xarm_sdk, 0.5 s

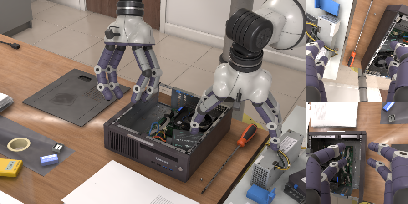R 992 133 155, 36 25 -90, 15 -97 -21, 70, tips 29 -48 235, 29 48 235, -29 48 234, -29 -48 235. L 905 467 129, -15 -6 -99, 35 -94 0, 202, tips 30 115 234, 29 -115 234, -29 -116 235, -29 115 235. Camera 1924 924 930, -67 -50 -55, -61 79 2
right.set_servo_cartesian([992.1, 132.5, 155.3, -167.1, -22.9, 3.6])
right.set_gripper_position(293)
right.move_thumb(29.3, -47.7, 234.8)
right.move_index(29.5, 47.5, 234.6)
right.move_middle(-29.5, 47.6, 234.4)
right.move_ring(-29.5, -48.0, 234.7)
left.set_servo_cartesian([905.3, 467.5, 129.0, 179.8, 9.1, 20.7])
left.set_gripper_position(850)
left.move_thumb(29.8, 115.3, 234.4)
left.move_index(29.5, -115.2, 234.5)
left.move_middle(-29.5, -115.6, 234.9)
left.move_ring(-29.5, 115.3, 234.9)

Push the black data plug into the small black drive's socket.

right.set_servo_cartesian([995.1, 118.2, 106.9, -167.1, -18.5, 1.9])
right.move_thumb(29.3, -47.8, 234.8)
right.move_index(29.5, 47.6, 234.5)
right.move_middle(-29.5, 47.8, 234.3)
right.move_ring(-29.5, -48.1, 234.7)
left.set_servo_cartesian([908.7, 454.0, 126.6, 179.9, 9.2, 20.7])
left.set_gripper_position(848)
left.move_thumb(29.5, 115.4, 234.8)
left.move_index(29.5, -115.1, 234.5)
left.move_middle(-29.5, -115.7, 235.2)
left.move_ring(-29.5, 115.3, 235.0)
